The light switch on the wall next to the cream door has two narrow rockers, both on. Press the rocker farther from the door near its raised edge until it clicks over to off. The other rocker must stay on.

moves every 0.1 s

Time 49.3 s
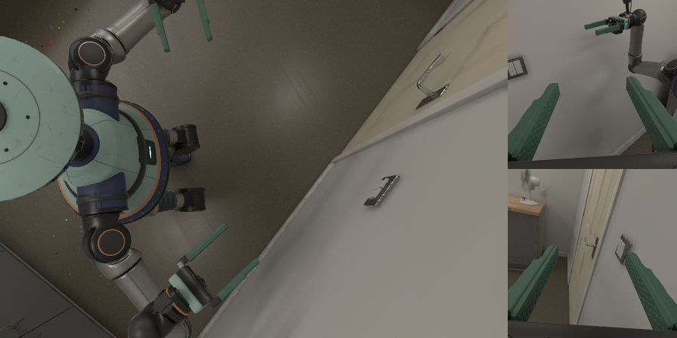C585 R492674228574506567567485428080e448738163 L465679329526507404403500474080e436743394

R500500500500500500460
R504501502500502501460
R510503505501506502460
R518506510501510502460
R526508514501514504460
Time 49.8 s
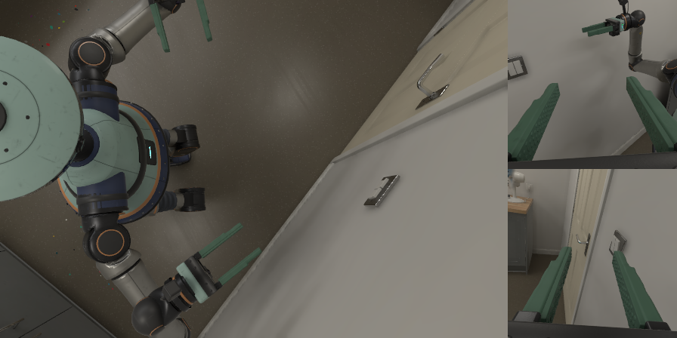C585 R498676231581508559559487420044e447735162 L465679329526507404403500474080e436743394

R530510515501516505460e513482504
R530510514501516504460
R530510515502517504500
R528509515502517505500
R529510515501517505500
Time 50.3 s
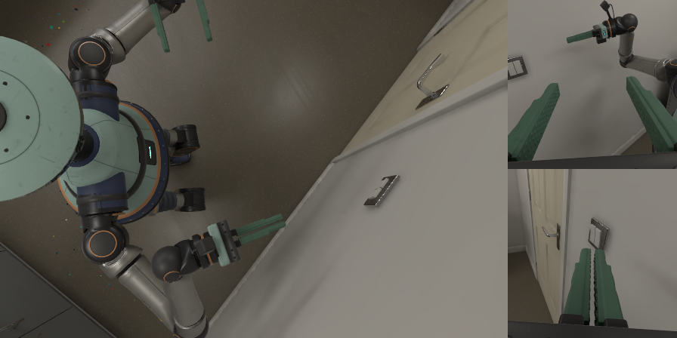C585 R515681239594515531533494406000e460726170 L465679329526508404403500474080e436743394

R529510515501517505500
R528510515502517504500
R528510515502517504500e521484531 Le500500500
R528510515501517505500e515475526
R527509515501516505500e512472526
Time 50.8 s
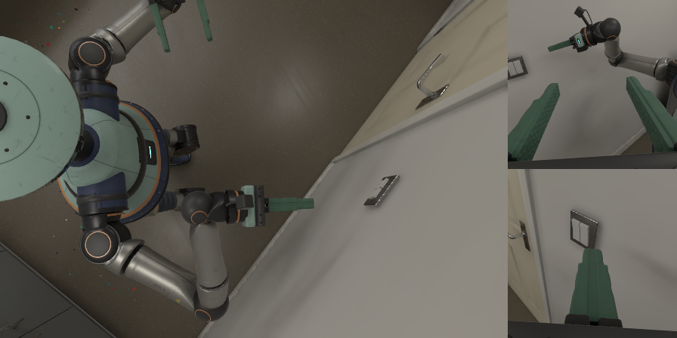C585 R531687248597523501501499400000e473717188 L465679329526508404403500474080e436743394

R527510515501516504500e511474530
R527511515501516504500e509475531
R527510515502516505500e507475533
R527510515502516505500e505474538
R524510514501515504500e503478538
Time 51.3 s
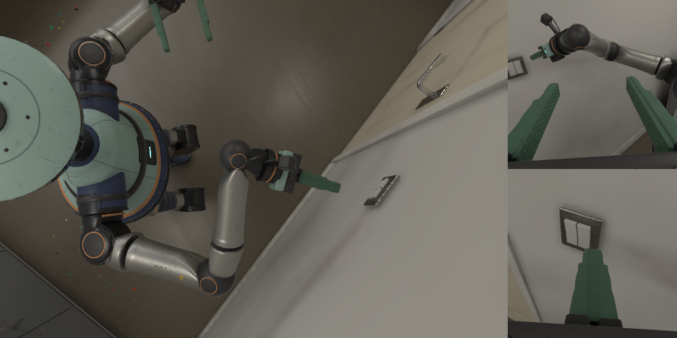C585 R546692256590532472470500405000e478703206 L465679329526508404403500474080e436743394

R522509513501514504500e501482538
R518507511501511504500e500487535
R514506509501508503500e499491528
R508504506501504501500e499495516
hold
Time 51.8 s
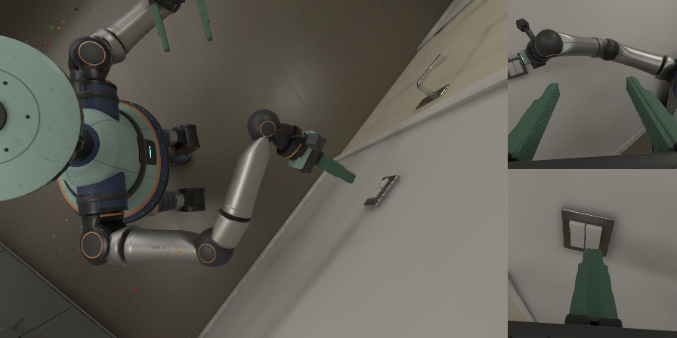C585 R553695260583536458455500411000e478696223 L465679329526507404403500474080e436743394

hold
hold
R501501500
R506504498e499498498
R511508495e499496498
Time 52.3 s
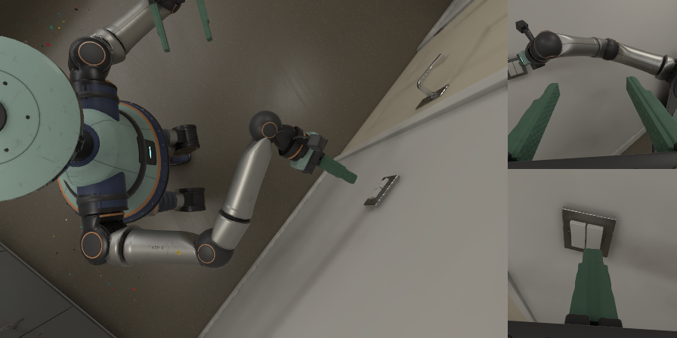C585 R555696260583536458455500411000e477696222 L465679329526507404403500474080e436743394

R514510493e499496497
R517511492e500498498
R517508490e500499497
R515505490e501502498
R512502491
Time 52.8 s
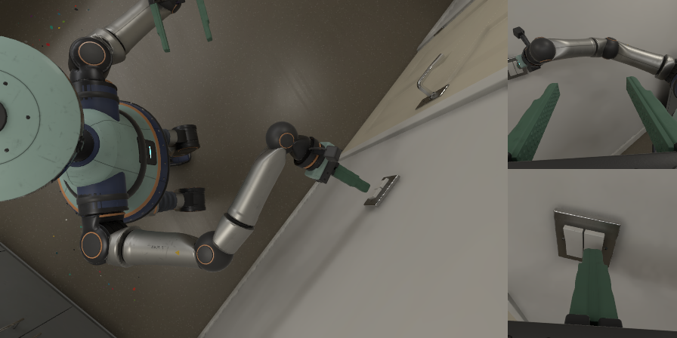C585 R563700255583536458455500411000e477695221 L465679329526507404403500474080e436743394

R510501493500500500500
R508500494
R506501496
R504501497
hold
R499500501
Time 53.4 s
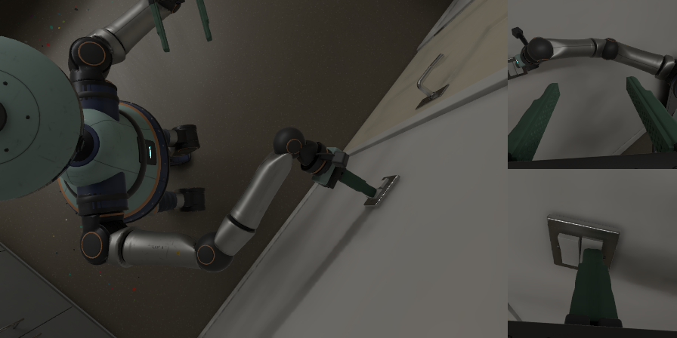C585 R566700253583536458455500411000e477696220 L465679329526507404403500474080e436743394

R494500505500500500540
R485498510500500500540
R478495515500500500540
R472493518500500500540e495486504
R468492520500500500540e493481506
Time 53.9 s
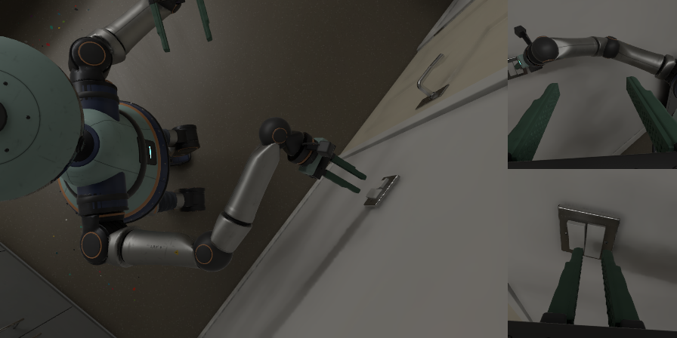C585 R557699259583536458455500411026e476693221 L465679329526507404403500474080e436743394

R467492520500500500540e491479508
R469493520501500501540e491482510
R476494516501501501536e492485510
R483496511e492486508
R491498506
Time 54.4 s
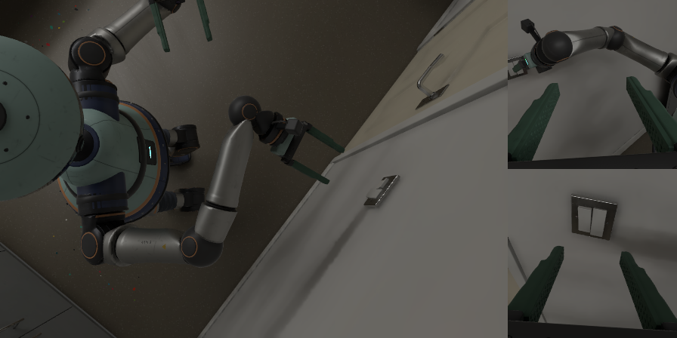C585 R543695268583537458455500411071e472684226 L465679329526507404403500474080e436743394

hold
hold
hold
hold
hold
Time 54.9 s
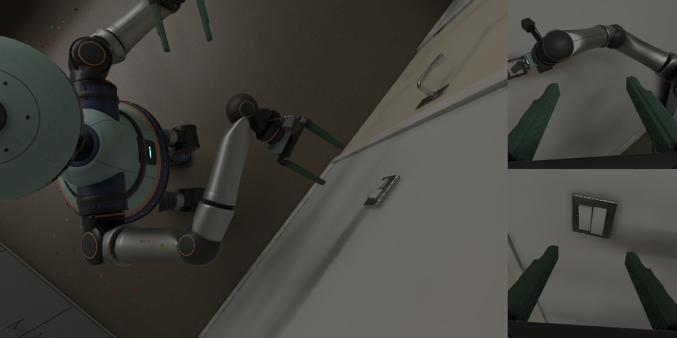C585 R542695268583537458455500411080e471683226 L465679329526507404403500474080e436743394

hold
hold
hold
hold
hold
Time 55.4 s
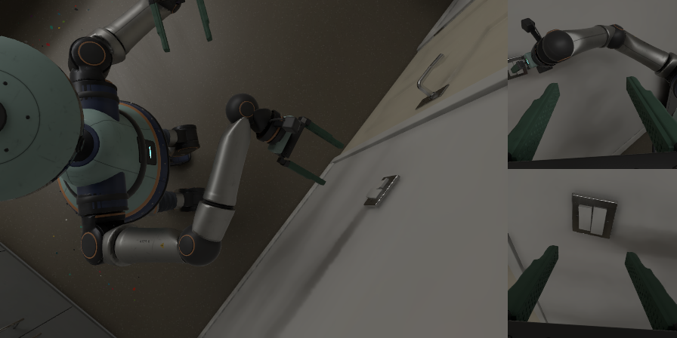C585 R542695268583537458455500411080e471683226 L465679329526507404403500474080e436743394

done
